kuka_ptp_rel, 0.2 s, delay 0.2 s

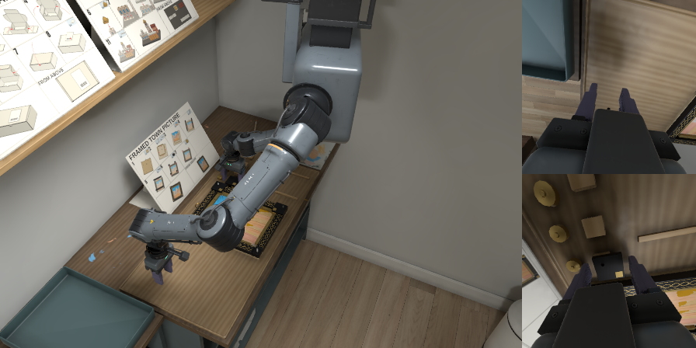R joints -13 -6 -8 90 32 -75 82, 328 -196 34, 0 0 -100, -96 29 0, 69. L joints 43 48 -70 73 -64 -23 87, 451 364 104, 0 0 -100, -30 -95 0, 42. Torso joints 645. Base. Camera 29 1192 1370, 9 -73 -68, -99 -15 2

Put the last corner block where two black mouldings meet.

R: GRIP(39.5)
